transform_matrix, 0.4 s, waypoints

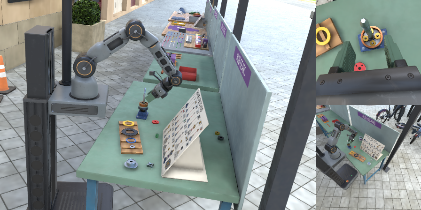R 414 43 975, -68 19 -71, 27 96 1, 56. Base. Camera 227 -1645 1617, 13 92 -37, 99 -10 11
matrix: -0.686 0.270 -0.676 0.414 0.188 0.963 0.193 0.043 0.703 0.005 -0.711 0.975; gripper: 0.056
base: 0.000 0.000 0.000

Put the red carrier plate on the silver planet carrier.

matrix: -0.614 0.125 -0.780 0.450 0.075 0.992 0.101 -0.018 0.786 0.004 -0.618 0.908
